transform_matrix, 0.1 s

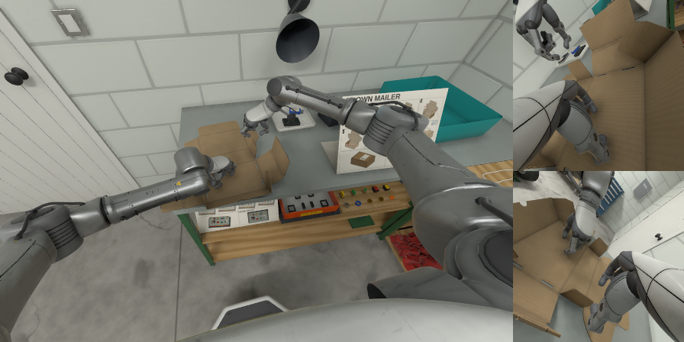R 746 -153 889, 19 2 -98, 1 100 2, 23, tips 15 23 122, 17 76 123, 6 47 80, -11 43 71. L 623 -8 787, 1 -1 -100, -66 75 -1, 28, tips 15 -20 122, 16 -82 124, 7 -47 80, -11 -43 72. Base. Head -13 51. Camera 127 -17 1442, 61 -14 -78, -23 -97 0
right matrix: -0.983 0.011 0.186 0.746 0.015 1.000 0.022 -0.153 -0.186 0.024 -0.982 0.889; gripper: 0.023; thumb: 0.015 0.023 0.122; index: 0.017 0.076 0.123; middle: 0.006 0.047 0.080; ring: -0.011 0.043 0.071
left matrix: -0.754 -0.657 0.010 0.623 -0.657 0.754 -0.010 -0.008 -0.001 -0.014 -1.000 0.787; gripper: 0.028; thumb: 0.015 -0.020 0.122; index: 0.016 -0.082 0.124; middle: 0.007 -0.047 0.080; ring: -0.011 -0.043 0.072
base: 0.000 0.000 0.000
head: -0.228 0.890

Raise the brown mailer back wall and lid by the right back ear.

right matrix: -0.980 0.013 0.201 0.754 0.016 1.000 0.014 -0.150 -0.201 0.017 -0.980 0.850; gripper: 0.020; thumb: 0.016 0.025 0.122; middle: 0.006 0.047 0.079; ring: -0.011 0.044 0.071
left matrix: -0.757 -0.654 -0.001 0.620 -0.654 0.757 0.002 -0.005 0.000 0.002 -1.000 0.772; gripper: 0.036; thumb: 0.014 -0.014 0.124; index: 0.016 -0.085 0.125
